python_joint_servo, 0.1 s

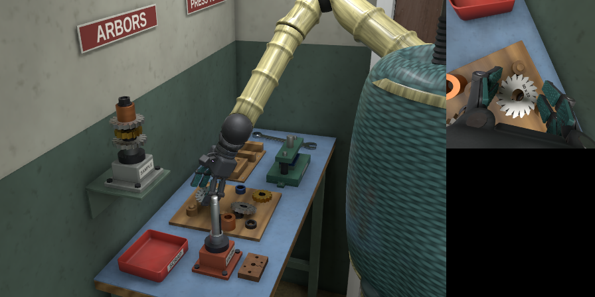R joints 119 11 46 119 64 33 49, 634 121 75, 33 30 -90, 92 -33 22, 78. Torso joints 663. Camera -290 872 774, 67 -61 -42, -68 -73 -3
arm.servo_j([2.070, 0.192, 0.801, 2.081, 1.111, 0.578, 0.858])
arm.gripper.move(0.078)
torso.move(0.663)

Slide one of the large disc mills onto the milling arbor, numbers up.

arm.servo_j([2.132, 0.184, 0.842, 2.121, 1.206, 0.560, 0.835])
arm.gripper.move(0.073)
